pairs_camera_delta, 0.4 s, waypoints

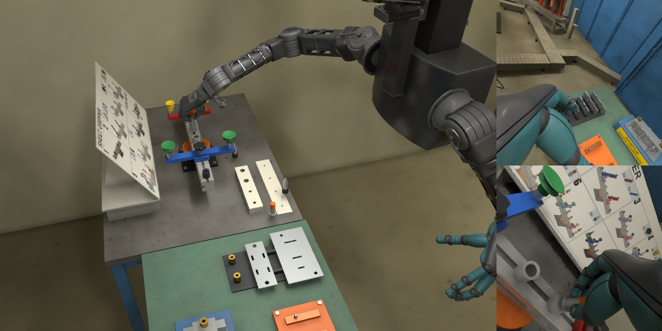R -217 -185 1795, -6 42 90, -97 19 -15, 9, tips 14 35 124, 23 58 125, 6 62 124, -10 43 56. L 414 208 967, -74 36 57, 5 -81 58, 96, tips 15 12 123, 21 -106 124, 4 -106 125, -13 -107 122. Base. Camera 1202, -3 -76 -65

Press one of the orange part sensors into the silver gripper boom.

R: position x=+2 y=+11 z=+9 grip=-9 thumb thumb_x=+2 thumb_y=+22 thumb_z=-9 index index_x=-1 index_y=-6 index_z=-2 middle middle_x=+0 middle_y=-13 middle_z=-6 ring ring_x=+0 ring_y=+0 ring_z=+0 | base forward=+0 left=+0 turn_left=+0.0
